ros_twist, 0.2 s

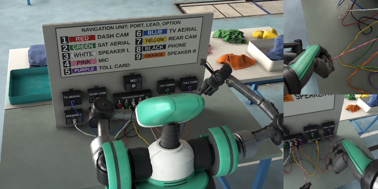R 462 -280 295, 11 53 -84, 79 -56 -25, 12, tips 17 28 106, 18 66 108, 6 43 75, -10 40 66, -21 39 59. L 370 -95 55, 36 -40 -84, 11 -88 47, 0, tips 17 -38 107, 19 -50 108, 6 -44 74, -10 -40 66, -21 -39 59. Base. Camera -833 367 1272, 79 -23 -57, -25 -97 3

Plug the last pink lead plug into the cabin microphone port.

right_twist: {linear: {x: 0.000, y: 0.000, z: 0.000}, angular: {x: 0.00, y: 0.00, z: 0.00}}
right_gripper: {position: 0.012}
right_thumb: {thumb_x: 0.000, thumb_y: 0.000, thumb_z: 0.000}
right_index: {index_x: 0.000, index_y: 0.000, index_z: 0.000}
right_middle: {middle_x: 0.000, middle_y: 0.000, middle_z: 0.000}
right_ring: {ring_x: 0.000, ring_y: 0.000, ring_z: 0.000}
right_little: {little_x: 0.000, little_y: 0.000, little_z: 0.000}
left_twist: {linear: {x: 0.007, y: 0.089, z: 0.090}, angular: {x: -0.05, y: -0.01, z: -0.12}}
left_gripper: {position: 0.000}
left_thumb: {thumb_x: -0.001, thumb_y: -0.010, thumb_z: -0.003}
left_index: {index_x: 0.000, index_y: 0.000, index_z: 0.000}
left_middle: {middle_x: 0.000, middle_y: 0.000, middle_z: 0.000}
left_ring: {ring_x: 0.000, ring_y: 0.000, ring_z: 0.000}
left_little: {little_x: 0.000, little_y: 0.000, little_z: 0.000}
cmd_vel: {linear: {x: 0.000, y: 0.000}, angular: {z: 0.00}}
